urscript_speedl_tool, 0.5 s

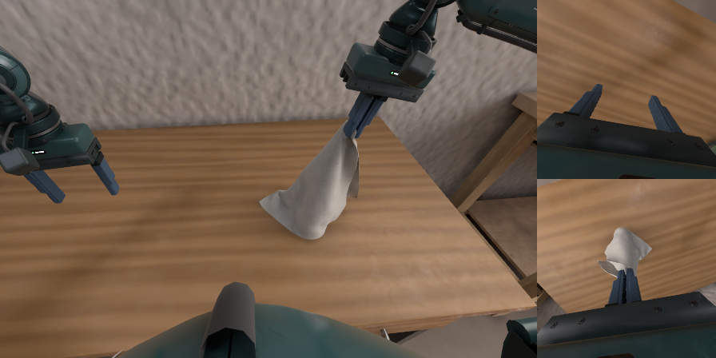R 147 223 347, -21 98 4, -98 -21 -4, 3. L -329 312 284, 0 100 0, -98 0 -21, 81. Base. Head -7 45. Camera 1295, 0 70 71, 100 0 0

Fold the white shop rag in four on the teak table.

speedl(in_tool([0.044, 0.139, -0.128, 0.13, -0.03, 0.47]), a=5) # right
rq_move(243) # right
speedl(in_tool([0.000, 0.000, 0.000, 0.00, 0.00, 0.00]), a=5) # left
rq_move(66) # left
set_base([0.000, 0.000, 0.000])
set_head([0.00, 0.00])
